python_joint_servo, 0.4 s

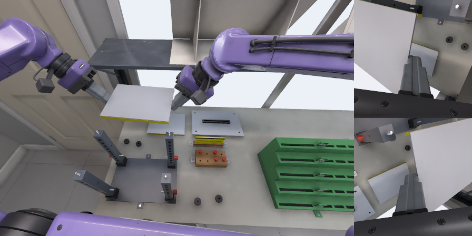R joints 143 26 57 106 -9 -55 64, 430 46 331, 1 57 -82, 0 82 57, 0. L joints 164 71 31 109 -8 -96 56, 431 265 333, 0 -57 -82, 0 82 -57, 0. Torso joints 740. Base. Head 6 52. Camera 127 8 650, 62 6 -78, 10 -99 0
right.servo_j([2.497, 0.447, 0.988, 1.853, -0.151, -0.955, 1.110])
right.gripper.move(0.000)
left.servo_j([2.864, 1.233, 0.538, 1.899, -0.138, -1.674, 0.973])
left.gripper.move(0.000)
torso.move(0.740)
base.move(0.000, 0.000, 0.000)
head.move(0.100, 0.900)

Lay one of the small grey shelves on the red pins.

right.servo_j([2.496, 0.450, 0.990, 1.856, -0.151, -0.952, 1.106])
left.servo_j([2.864, 1.234, 0.539, 1.904, -0.139, -1.666, 0.975])
base.move(-0.015, 0.000, 0.000)
